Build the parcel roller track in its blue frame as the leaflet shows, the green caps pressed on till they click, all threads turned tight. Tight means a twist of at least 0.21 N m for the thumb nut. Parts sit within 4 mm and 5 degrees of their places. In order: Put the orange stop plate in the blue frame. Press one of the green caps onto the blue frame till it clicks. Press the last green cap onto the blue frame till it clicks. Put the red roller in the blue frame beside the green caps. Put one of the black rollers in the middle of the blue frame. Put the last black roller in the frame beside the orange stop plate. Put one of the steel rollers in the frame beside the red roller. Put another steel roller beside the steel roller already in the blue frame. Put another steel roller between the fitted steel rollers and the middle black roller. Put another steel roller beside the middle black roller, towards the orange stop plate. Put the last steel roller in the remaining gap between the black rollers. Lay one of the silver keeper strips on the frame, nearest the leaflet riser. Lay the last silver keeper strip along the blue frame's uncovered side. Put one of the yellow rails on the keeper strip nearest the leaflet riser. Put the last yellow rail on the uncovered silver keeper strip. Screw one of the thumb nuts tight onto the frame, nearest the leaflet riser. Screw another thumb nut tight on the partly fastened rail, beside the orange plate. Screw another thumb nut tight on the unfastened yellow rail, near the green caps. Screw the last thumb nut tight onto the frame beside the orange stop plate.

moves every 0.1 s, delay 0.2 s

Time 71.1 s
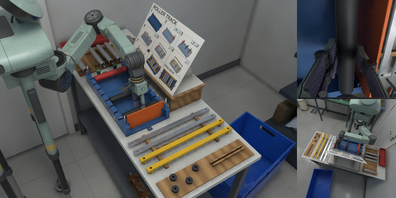C543 R498744508511598482550479416031e441681594

R500506500
R500506500
R500504500
hold
hold
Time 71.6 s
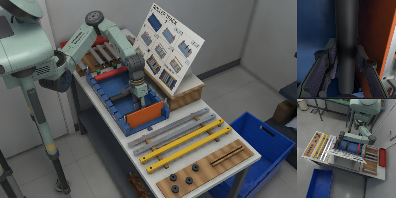C543 R499748508511598482550479416031e442683594

R500500500500500500510
R500500500500500500505
hold
hold
hold
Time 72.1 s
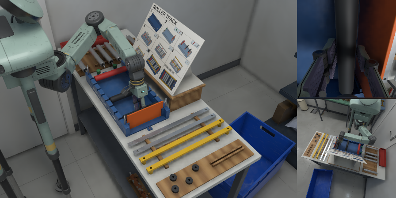C543 R499748508511598482550479416036e442683594

hold
R500486500502500502500
R499471501505500503500
R496458505508499505500e507485490
R492454512509496506504e506492493
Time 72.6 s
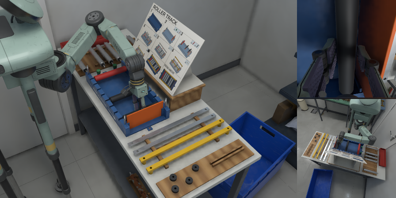C543 R499747508511598483551480416036e442682594

R487457523508491506500e493490499
R481463533507488505500
R475473542505485504500
R473482546504483503500
R471490549502481503500
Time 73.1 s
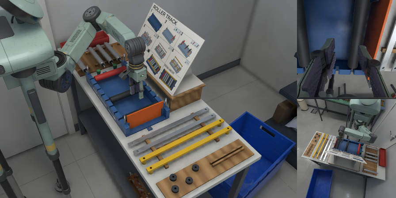C543 R493725516503600496560495420040e439674592

R471495550501481502500
R473499551501481501500
R475500552501481501500
R478501554501481501500e446509507
R483502555500482501500e452509503
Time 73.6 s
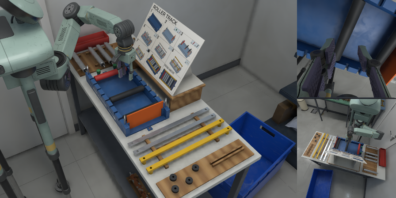C543 R479720541501600500582499443040e413675600

R487503556500482501500
R491503556500483500500
R495503556501484500500
R498503557501484500500
R502504557501484500500
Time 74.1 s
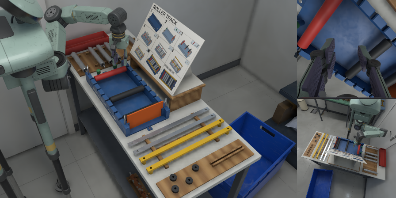C543 R471720566500600499595500469040e389681602

R504504557501484500500
R507504557501485500500
R509504557501486500500
R512505555501487500500
R514505555501487500500
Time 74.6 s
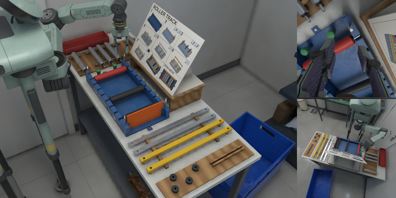C543 R472722598500600499600500500040e384684602

R515505555502487500500
R515505555502487500500
R516506555501486500500
R516507555501487499500
R516509554502487499500
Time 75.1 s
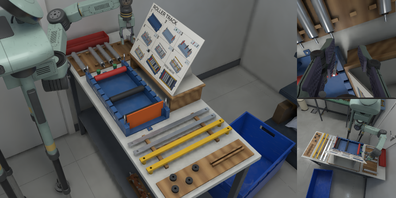C543 R478725627499600499597501523040e394685604

R515513553502488500500
R514521548502489500500
R513530542502490500500
R509534530502493499500
R506533518501496499500
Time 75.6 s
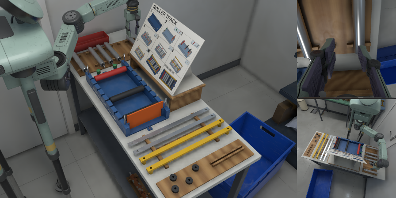C543 R485731654499600499590501545040e412688605

R503528509
R503520503
R501511501
R501504500501500500500
hold
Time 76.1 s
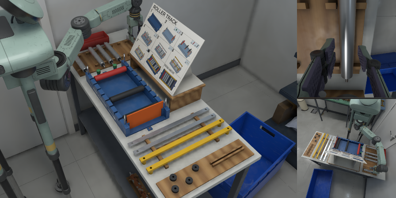C543 R487746663500600499586501551040e419696605

hold
R500507500
R500514500500499500500
R500518500
R500516500
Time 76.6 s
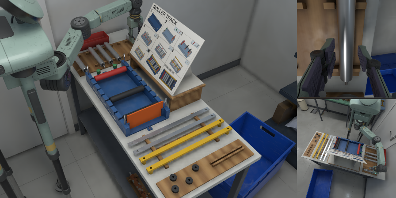C543 R487747663500600500586500551040e419697605

R500511500
R500507500
hold
hold
hold
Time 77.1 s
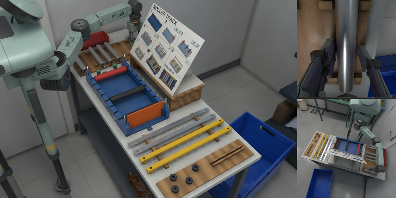C543 R487754663500600500586500552040e418700606

R500500500500500500480
hold
hold
hold
hold
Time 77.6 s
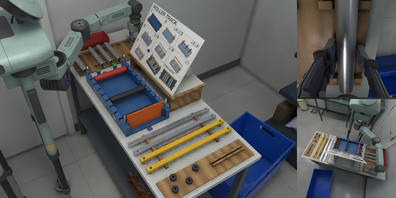C543 R487755663500600500586500552031e418700606

hold
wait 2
R500486500
R499472499500501500500
R494459492500504500500
R489456483500509500500
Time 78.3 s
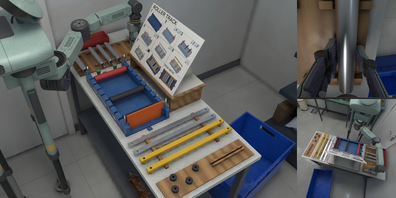C543 R487754663500600500586500552031e418700606

R482462474500514500500
R478471467500517500500
R475481464499519500500
R475487463499519500500
R475491463499519501500
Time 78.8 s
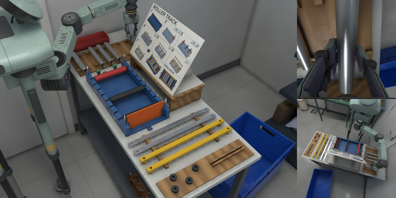C543 R481734653500600501594500535031e405690606

R475492462499520501500
R476493462498520501500
R477493462499520500500e467491491
R478493463499519500500e469484488
R478493462499519501500e471487488
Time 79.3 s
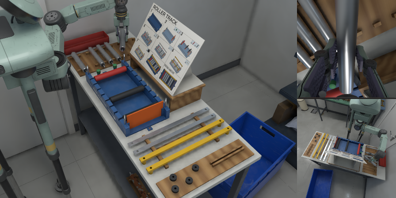C543 R468729634500600501600500501031e385688603

R480494462498519501500e475496491
R481494461499520500500
R482494460499520500500
R484493460499519500500
R487494461499519501500e486497493
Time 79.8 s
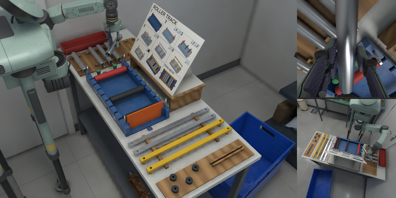C543 R458726615500600501595500468031e371683598

R489495460499519501500e487486489
R493495459499519501500e491486491
R499496457499520500500e499493497
R510499454499520500500e512497505
R519504454499519500500e525497510
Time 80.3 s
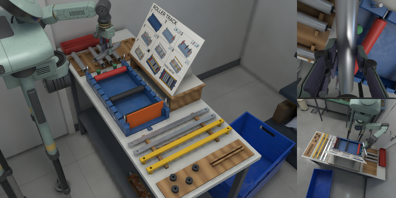C543 R452723594500600501578501438031e363680593

R522515458499517500500e530500512
R520526465499514500500
R514533477499509500500
R508533487499505499500
R503527495
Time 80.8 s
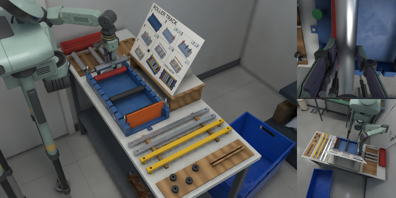C543 R459729573499600501555501417031e374679598

R501519498
R501509499
R500503500
hold
hold
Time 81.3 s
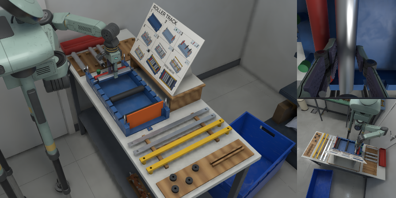C543 R462742569500600500551500414031e377685601

hold
R500501499
R500504499501500500500
R500505499
R500505500
R499505500
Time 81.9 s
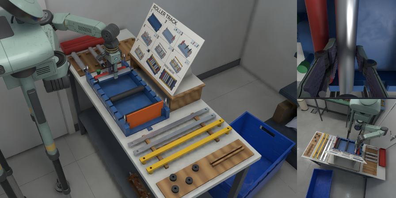C543 R462743569500600500551500414031e377685601

R499505500
R500505500
R500505500
R500505500
R500505500
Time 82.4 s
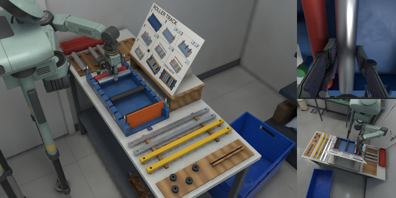C543 R462746569500600501551500414031e377687601

R500504500
hold
hold
R500499500500500500510
R500500500500500500505
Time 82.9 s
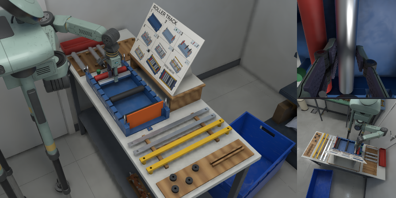C543 R462748569500600501551501414031e377688601

hold
hold
hold
hold
R500487500
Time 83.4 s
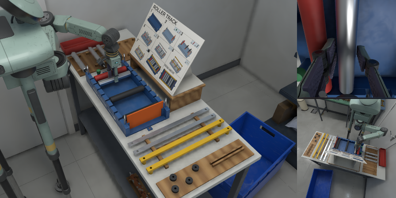C543 R462748569500600501551501414036e377688602

R500474502500498500504
R498473512500493500500
R497481522499487500500
R496489529499483500500e487491492
R497494530500481500500e488492493
